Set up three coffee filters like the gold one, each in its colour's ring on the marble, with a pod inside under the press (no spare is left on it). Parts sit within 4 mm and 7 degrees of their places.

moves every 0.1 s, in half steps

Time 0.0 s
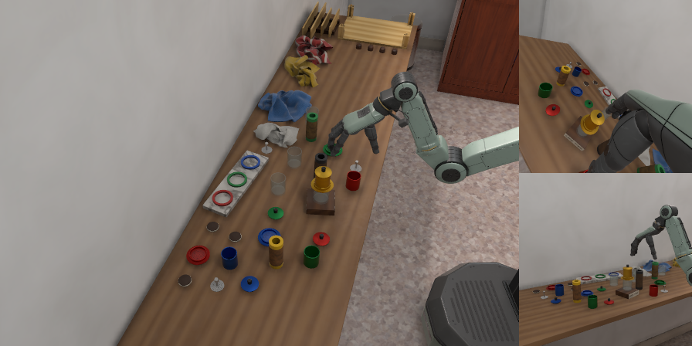C545 R573770542500600500400500501115t519487648i527625649m505626650r484626645e652783535

hold
Rm500498500
Ri497500500m500477498r500488501
Ri495500500m501448482r500451492
Ri493500499m502437455r502430465
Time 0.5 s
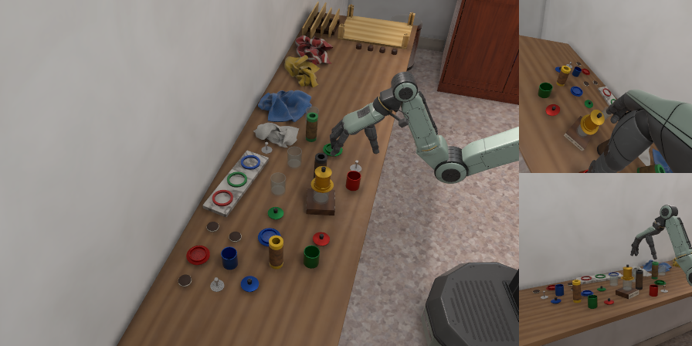C545 R573770542500600500400500501105t519487648i524625649m505597645r484605646e652783535

Rm502455450r503442438
Rm502481466r503474446
Rm501496487
Rm500499493r500500492
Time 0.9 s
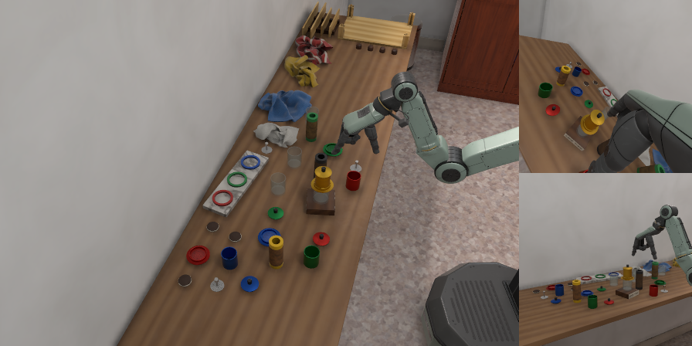C545 R573770542500600500400500501081t520487647i520621650m508553595r486548582e652783535

Rm500500494
hold
hold
Re504498498
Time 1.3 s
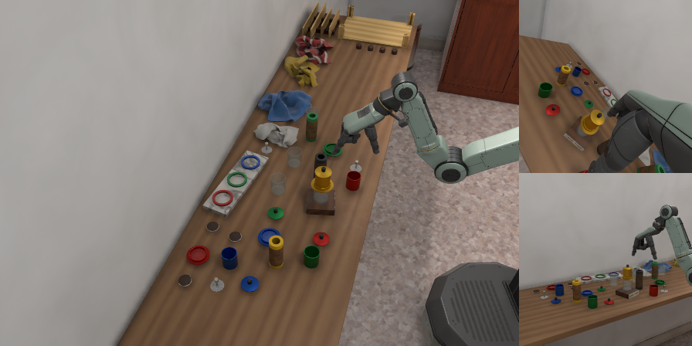C545 R573770542500600500400500501081t520487647i520621650m508553590r486548580e652783535

Re508496499
R500502500e510494497
Re510494497
Re512492497
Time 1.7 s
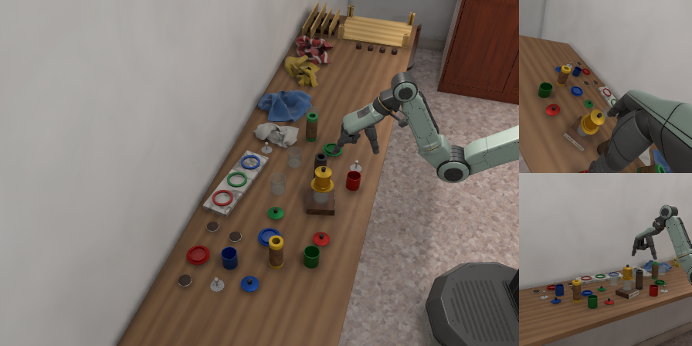C545 R573770542500600500400500501081t520487647i520621650m508553590r486548580e654781535

Re515490496
Re515490496
Re517488496
Re519486496
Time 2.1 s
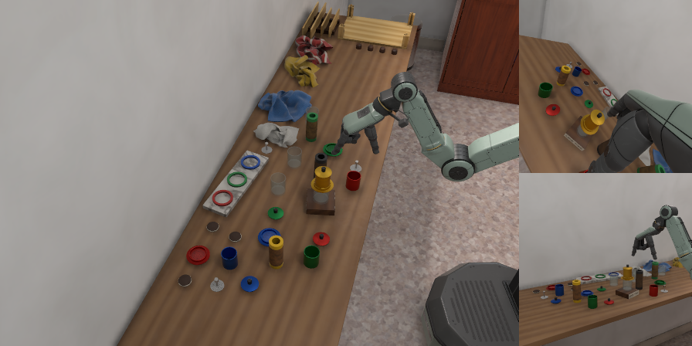C545 R573770542500600500400500501081t520487647i520621650m508553590r486548580e657779534

Re521484494
Re523484495
Re523482495
Re523480495
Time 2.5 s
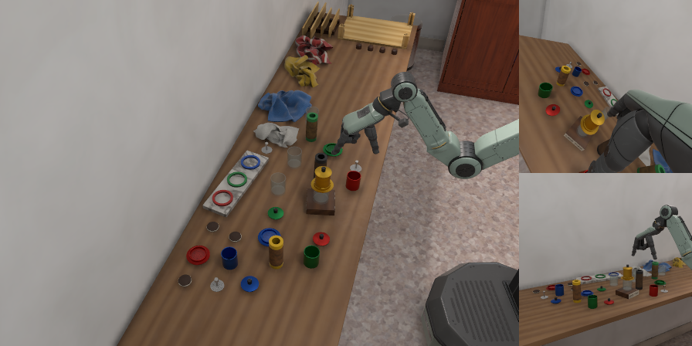C545 R573770542500600500400500501081t520487647i520621650m508553590r486548580e661775533

Re523480495
Re523480495
Re521478494
Re521478494
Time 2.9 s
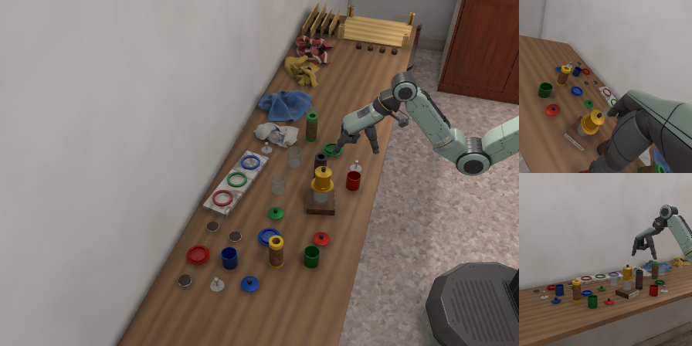C545 R573770542500600500400500501081t520487647i520621650m508553590r486548580e666770532

Re521478494
Re521476494
Re521474494
Re521474494
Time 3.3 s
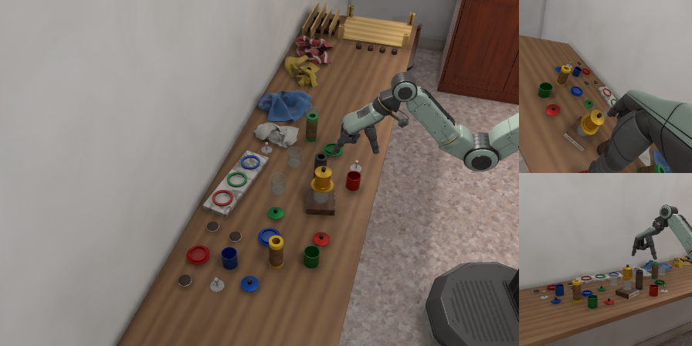C545 R573770542500600500400500501081t520487647i520621650m508553590r486548580e670764531

Re521474494
Re519472494
Re519472496
Re519472496
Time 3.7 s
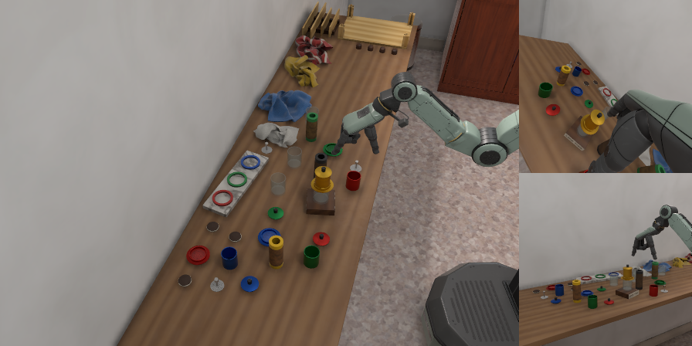C545 R573770542500600500400500501081t520487647i520621650m508553590r486548580e674758530

Re519472496
R500498500e515474496
Re512480497
Re510484497
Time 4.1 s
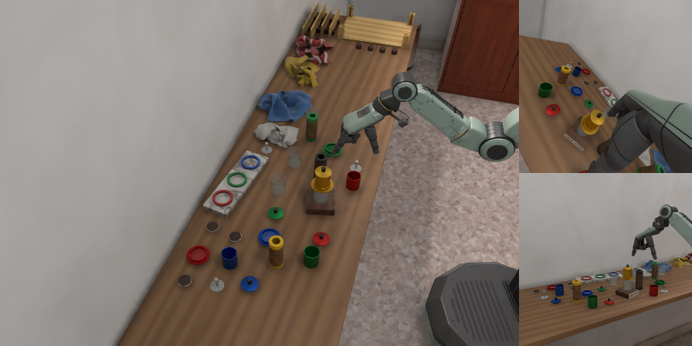C545 R573770542500600500400500501081t520487647i520621650m508553590r486548580e677753529

Re508486497
hold
Re504492498
R500498500
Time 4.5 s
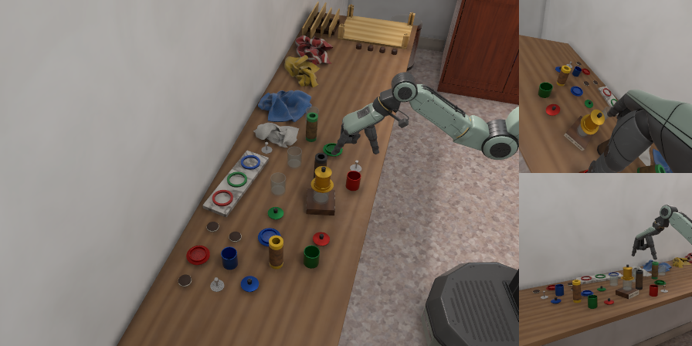C545 R573771542500600500400500501081t520487647i520621650m508553590r486548580e679750529

hold
hold
hold
B501500499
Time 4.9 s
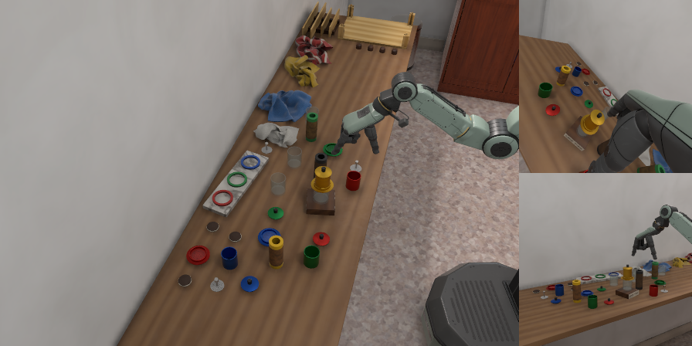C545 R573770542500600500400500501081t520487647i520621650m508553590r486548580e679750529

B507500495
B517500487
B528499477
B538499468
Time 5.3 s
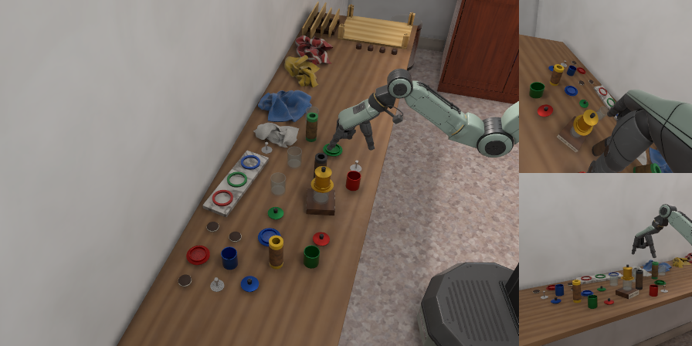C545 R568770549500600500400500505081t520487647i520621650m508553590r486548580e673750531

R493504505 B546498463
B552498459
B555498456
B557498455
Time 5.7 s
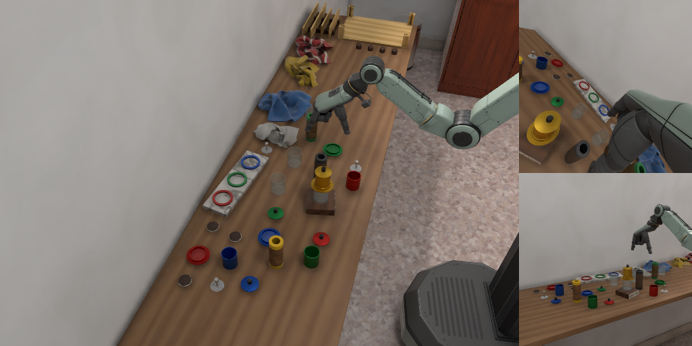C545 R551770573500600500401500517081t520487647i520621650m508553590r486548580e653750543

B556498455
B553498458
B547498462
B539499468
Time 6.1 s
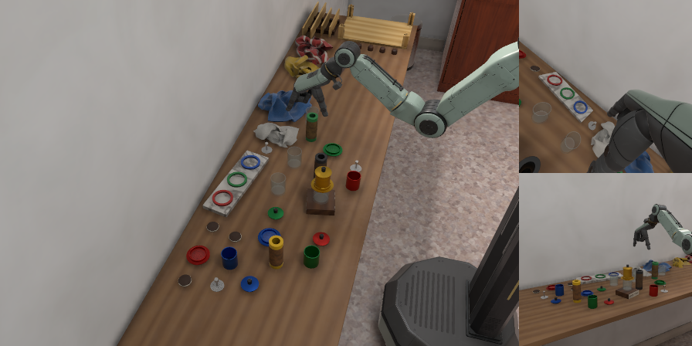C545 R536771600500600500404500530081t520487647i520621650m508553590r486548580e634750557

B529499477
R504496497 B519499485
R505496495 B509500494
B504500503
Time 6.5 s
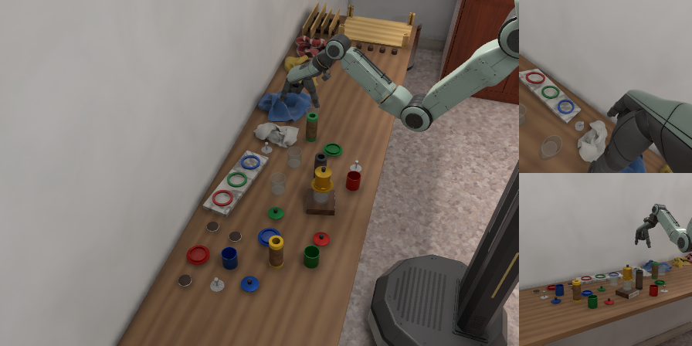C545 R532771611500600500406500534081t520487647i520621650m508553590r486548580e627750563

B505500511
B511500521
R494502499 B516500530
B521500538
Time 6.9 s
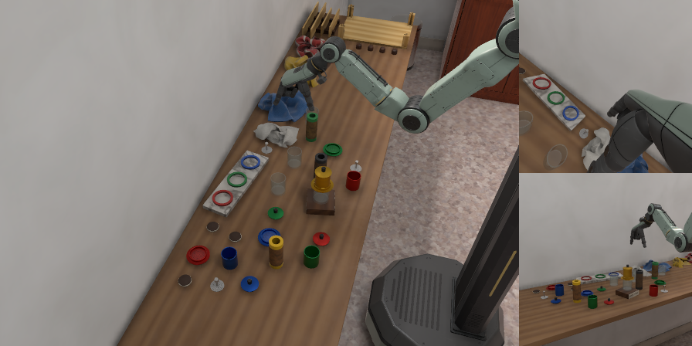C545 R524770603500600500404500529081t520487647i520621650m508553590r486548580e621750560

R494504497 B525501545
B529501552
B531501556
B533501560
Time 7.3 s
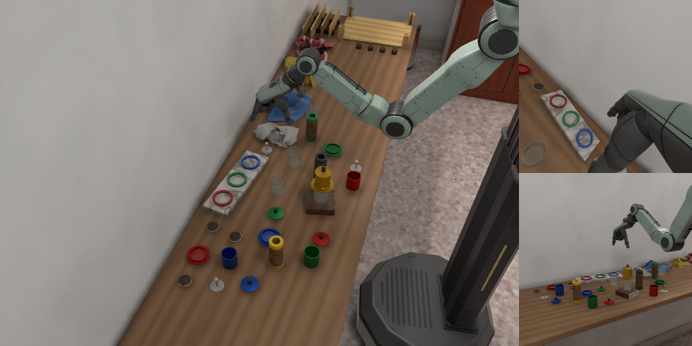C545 R503770581500600500401500514081t520487647i520621650m508553590r486548580e605750553

B535502564
R498500498 B537502567
B537502567
B536502566
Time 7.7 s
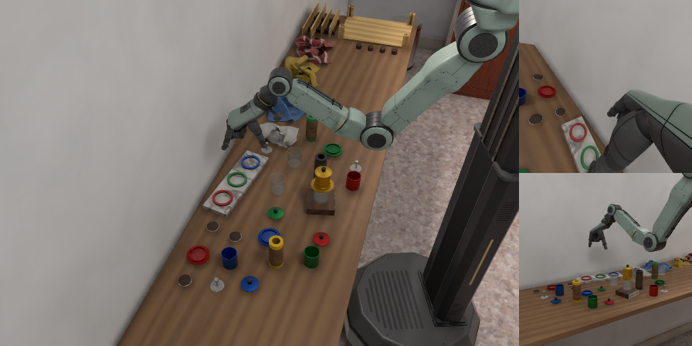C545 R480770547500600500400500495081t520487647i520621650m508553590r486548580e586750540

B535502565
B534502561
B532502557
B529502552
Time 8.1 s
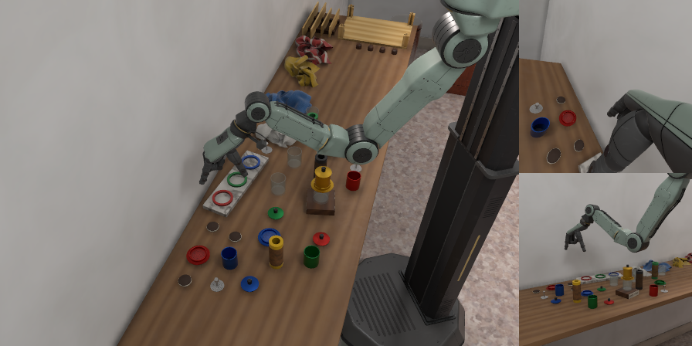C545 R466770511500600500403500476081t520487647i520621650m508553590r486548580e571750524

R500500500 B525501545
B521501536
R503498504 B517501529
B512501521
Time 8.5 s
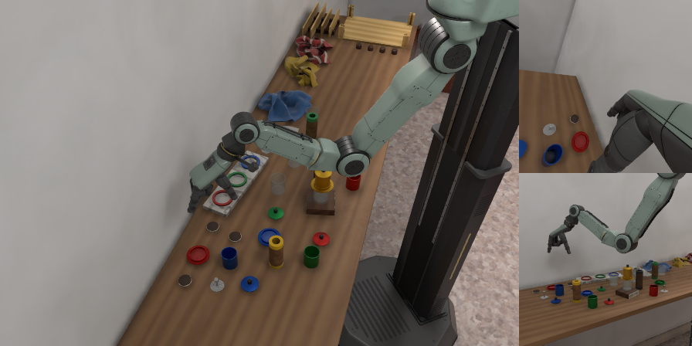C545 R460770487500600500406500465081t520487647i520621650m508553590r486548580e563750513

B507501512
R502498504
hold
R502498502
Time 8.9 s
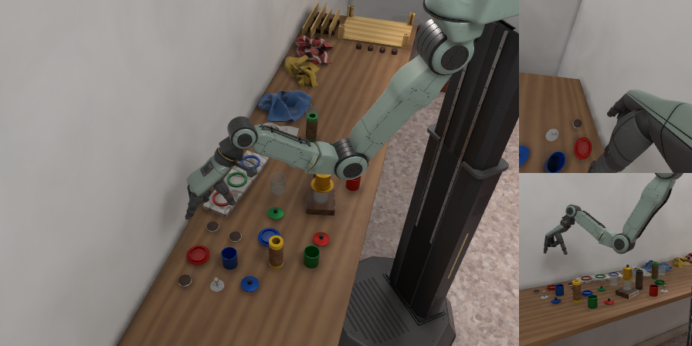C545 R459770483500600500407500463081t520487647i520621650m508553590r486548580e562750511

hold
hold
R507506511500502500500t500501500i499500500
R517508524500506500500t500504501i500497500
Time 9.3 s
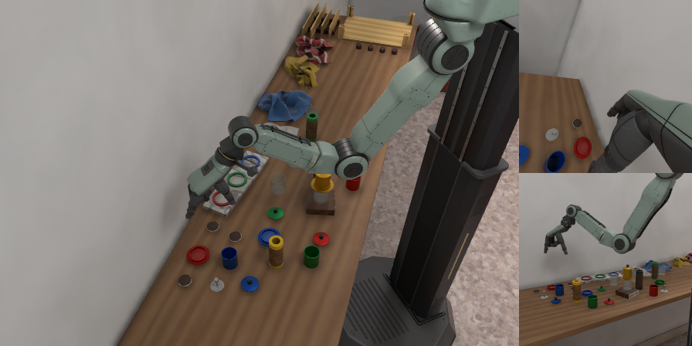C545 R460771484500600500407500463080t520487648i519620650m508553590r486548580e563751511

R531514542500510500500t500507501i500493500
R540518557500512500500t500509501i500491500
R552526573500514500500t500510500i500491500
R558530585500518500500t500510500i500496500
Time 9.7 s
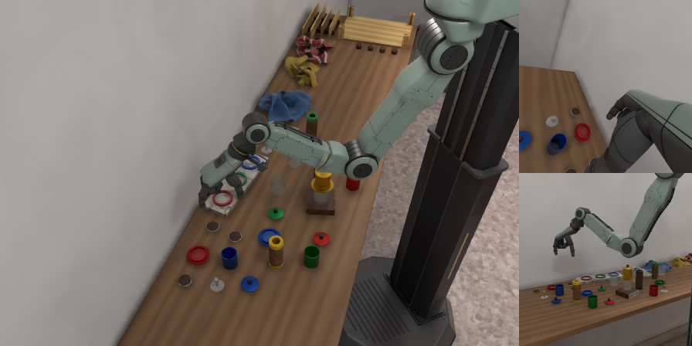C545 R468775496500600500404500472064t520498649i519610650m508553590r486548580e573756515

R565534594500520500500t500510500i500496500
R569536599500522498500t500505500i500496500
R573536601500522498500t500503500i500497500r500500499
R571536601502522498500t500513500i501487500m500500497r500501497
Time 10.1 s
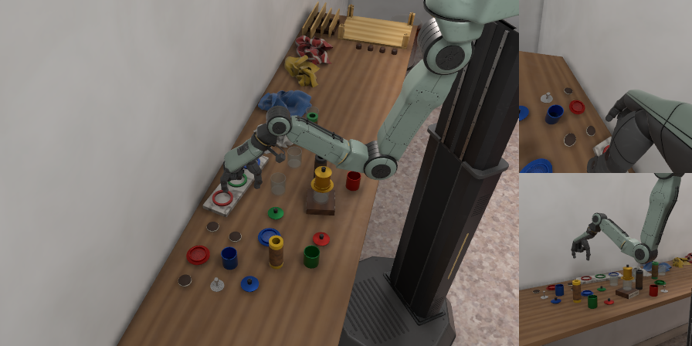C545 R483782518500600499401499488053t520506649i520605650m508553590r486548580e590762521

R571538601502522498500t500501500i500499500m500499500r500500499
R569540601502522500500m500500501r500500501
R569542599502522500500
R567546597502522498500
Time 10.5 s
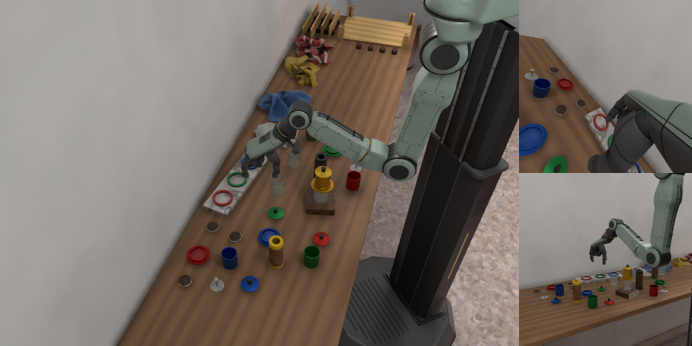C545 R498791540499600499400499504051t520508649i520604650m508552590r486548580e606764521

R562554588502520498500i500501500
R553558577502516498500
R536558553502512498500
R521554531
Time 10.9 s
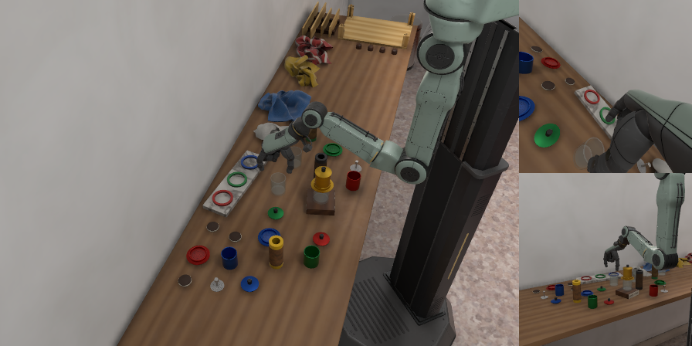C545 R510803556500600499401500517052t520508649i520605650m508553590r486548580e615765518

R509540513502502500500
R502524504502502500500
R500512502
R500506500
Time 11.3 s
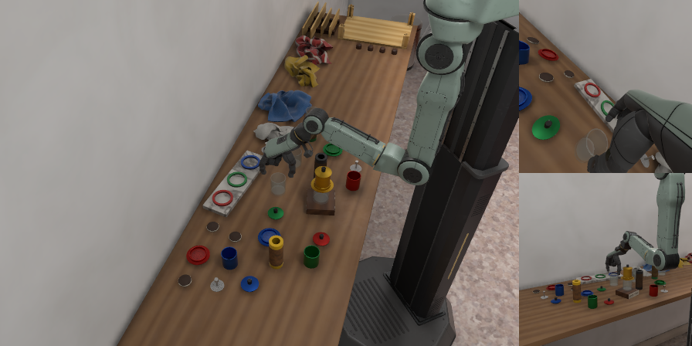C545 R511809558500600500402500518052t520508649i520605650m508553590r486548580e617765517

hold
hold
hold
R502512500t500504500i500497500
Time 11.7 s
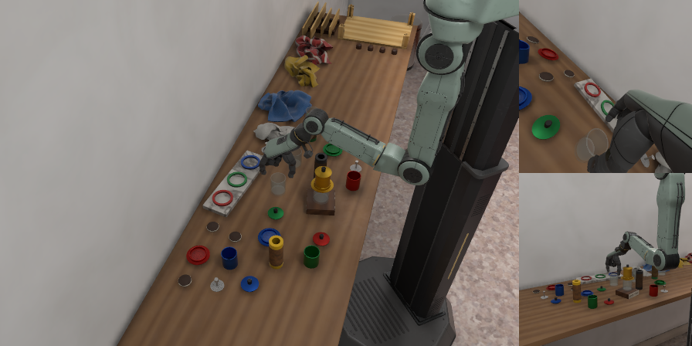C545 R511809558500600500402500518052t520508649i520605650m508553590r486548580e617765517

R502526500t500505500i500496500
R502532502i500496500
R504534502t500504500i500496500
R502530500t500504500i500495500
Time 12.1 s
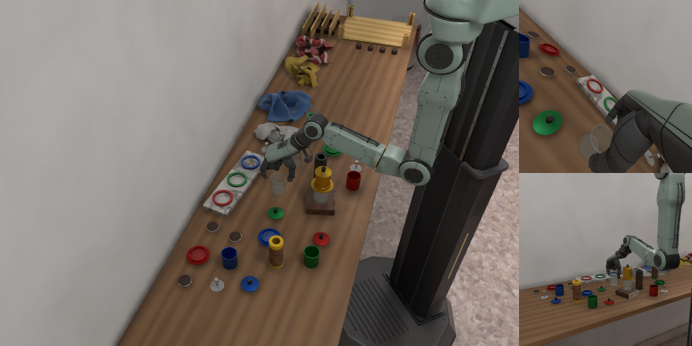C545 R511816558500600500402500518044t520513649i520600650m508553590r486548580e618765517

R500524500t500504500
R500516500t500504500i500495500
R500510500t500504500i500495500
Rt500504500i500495500
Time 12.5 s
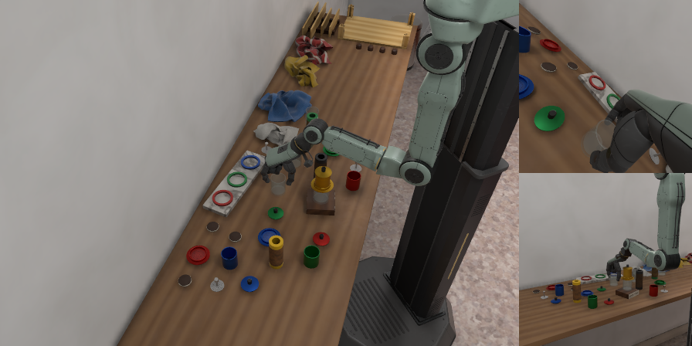C545 R511820558500600500402500518036t520518649i520594650m508553590r486548580e618765516

Rt500504500i500495500
Rt500504500i500495500
Rt500502500
Rt500510498i501489498m500500497r500500497
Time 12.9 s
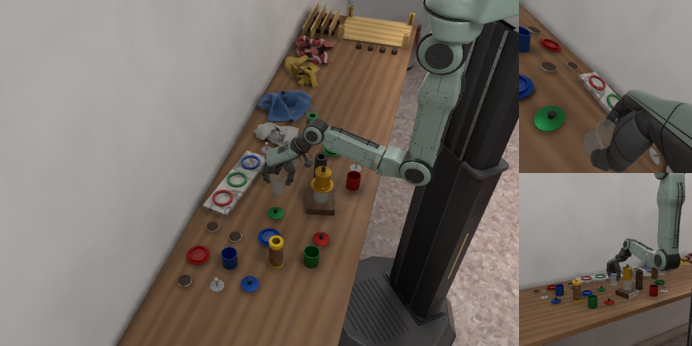C545 R511820558500600500402500518033t520519649i520591650m508553590r486548580e618765516

Rt501519497i502481496m500499496r500500496
Rt502522496i503479495m500500496
Rt502523496i503478495m500500496r500500497
R500498500m500500496r500500497
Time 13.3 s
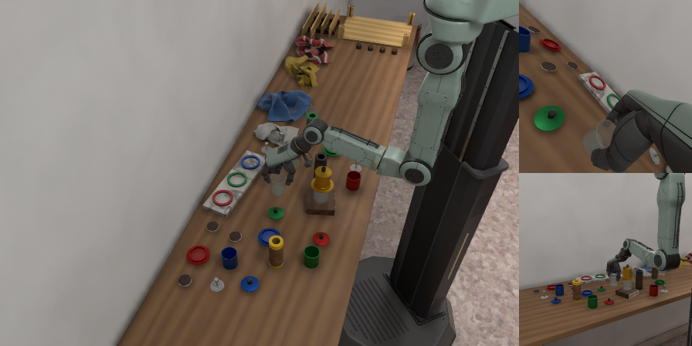C545 R511820558500600500402500518031t520520649i520588650m508552585r487548576e618765516

R500484500m500500496r500500497
R498470504m500500496r500501497
R488456517m500500496r500501497
R478448532
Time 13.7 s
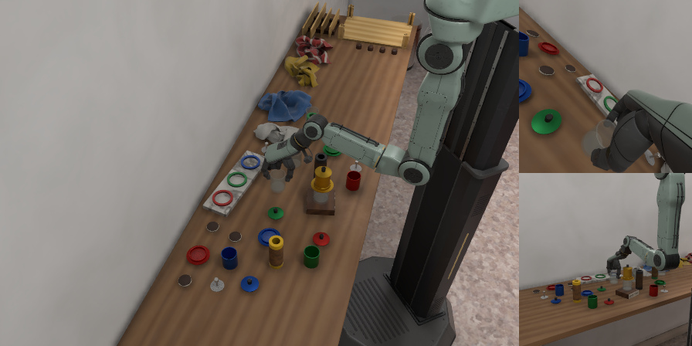C545 R510814559500600500402499518031t520520649i520588650m508552579r486549571e616765517

R464452550m500501497r500501497
R452462565
R445472572
R445480574m500501499r500502498
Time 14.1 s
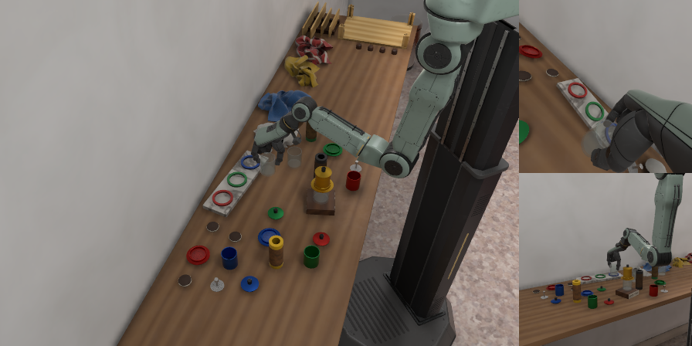C545 R501806573500600500402500518031t520520649i520588650m508553576r486550569e603764526

R447488574500500500500
R449496572
R459512558
R471526539
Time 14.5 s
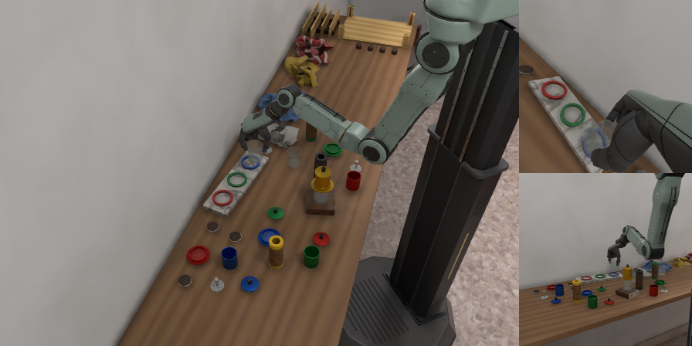C545 R490805588500600499402501518032t520521649i520588650m508554576r486552567e589760537

R486528518
R498522504
R502512498
hold
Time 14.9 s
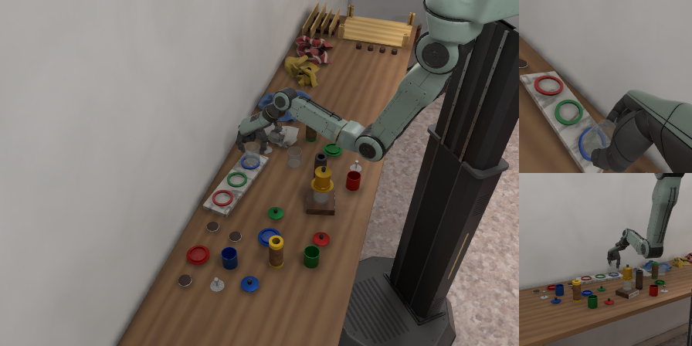C545 R488810590500600500402500518032t520520649i520588650m508554576r486552567e587759538

R500500500
hold
hold
hold
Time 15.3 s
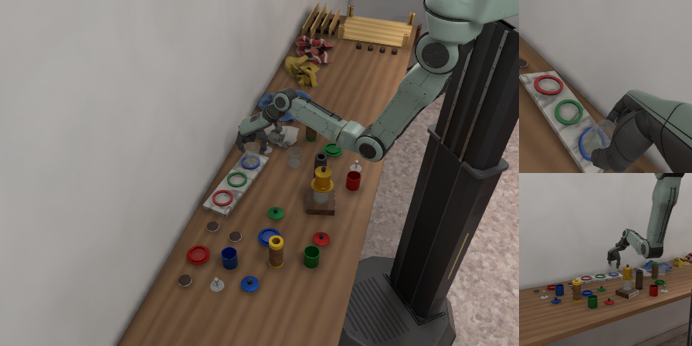C545 R488810590500600500402500518032t520520649i520588650m508554576r486552567e588759538

hold
hold
R493502507
R486504512
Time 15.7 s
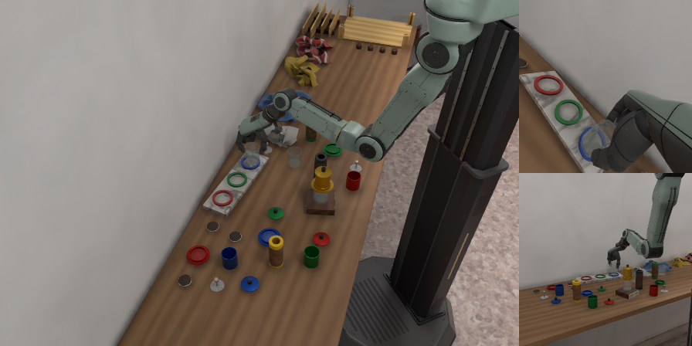C545 R488811591500600500402500518032t520520649i520588650m508554576r486552567e587759539

R486506512
R493510507
R498512502
R500514500
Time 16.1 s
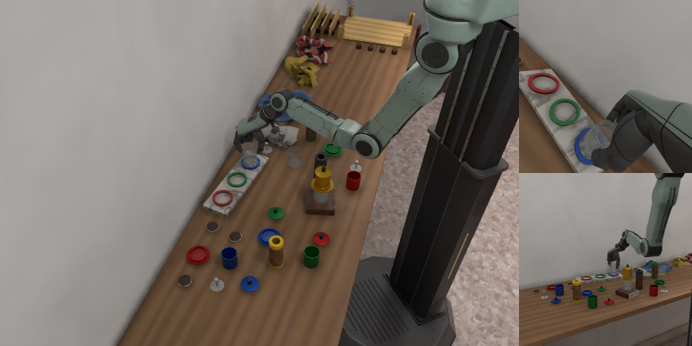C545 R486813592500600500402500518032t520520649i520588650m508554576r486552567e585758540

R500512500
R500510500
hold
hold
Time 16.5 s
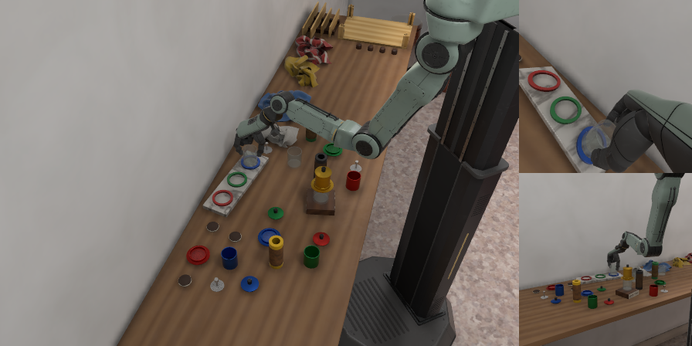C545 R485815593500600500402500518032t520521649i520588650m508554576r486552567e585758540

hold
Rt502518497i502484497
Rt500506499i500495499
Rt500499500i500501500
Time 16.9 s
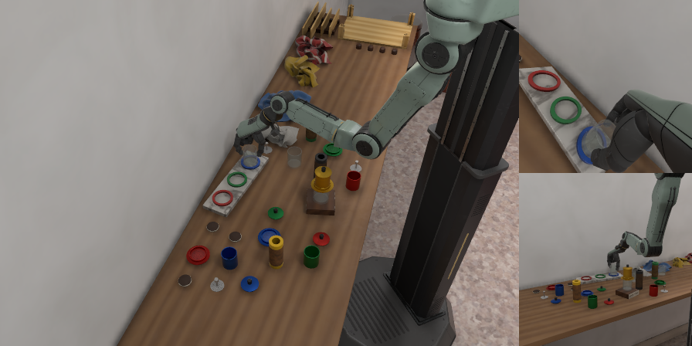C545 R486815592500600500402500518032t520520649i520589650m508554576r486552567e585758540

R500500500500498500500
Rt500499500
R502496500t500499500i501500500
R502484500t500497500i500502500
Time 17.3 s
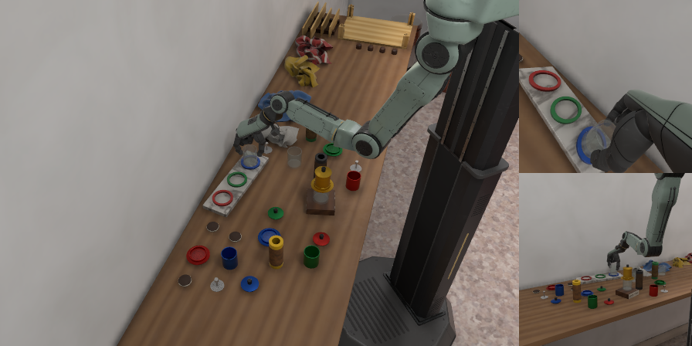C545 R486815593500600500401500517035t520518649i520591650m508554576r486552567e585758540

R504470498500502500500t500494500i500508500m500499504r500498504
R520456498t500492500i500512500m500498508r500497507
R540448501t500491500i500511500m500498509r500497508
R568454502t500495500m500500507r500499507
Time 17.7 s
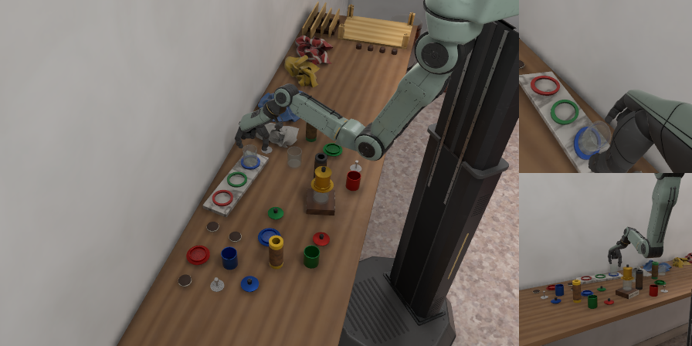C545 R490806593500600500402499518048t520510649i520602650m508552583r487549574e588759539

R591464501m500500505r500499505
R603476500m500500504r500500503
R607486501r500500502
R607500501
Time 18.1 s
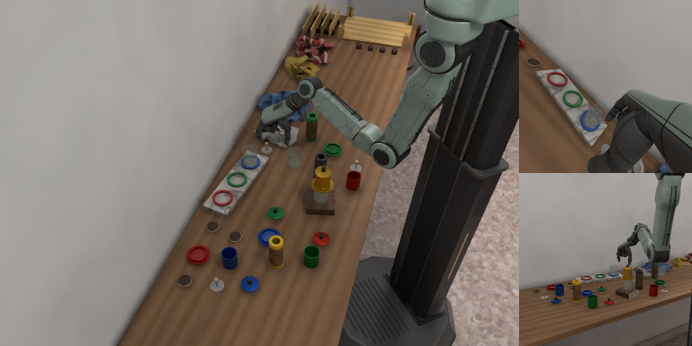C545 R511800593499600500402499518051t520508649i520604650m508552589r487549579e601763532

R600514502
R574532503
R544544501
R520540500
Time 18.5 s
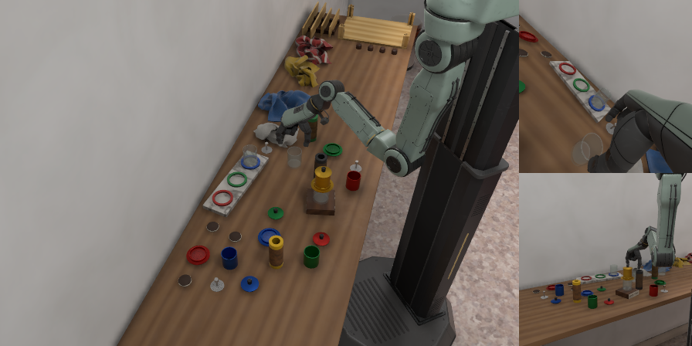C545 R527806593499600500402499518051t520508649i520604650m508552589r486549579e609764525

R506526501
R500512500
R500504498
hold
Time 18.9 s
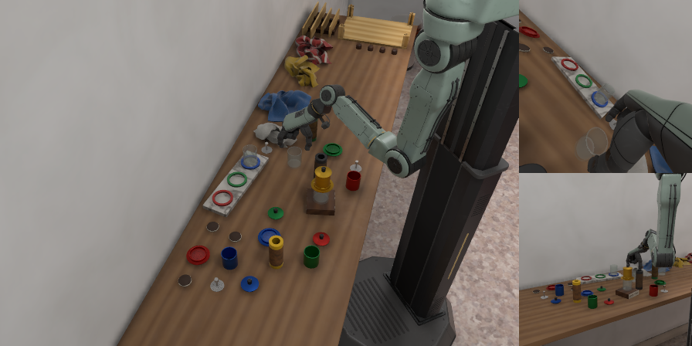C545 R528809593500600500402500518051t520508649i520604650m508552589r486549579e610764524

hold
hold
R500512500t500502500i500498500
R500524500t500505500i500495500
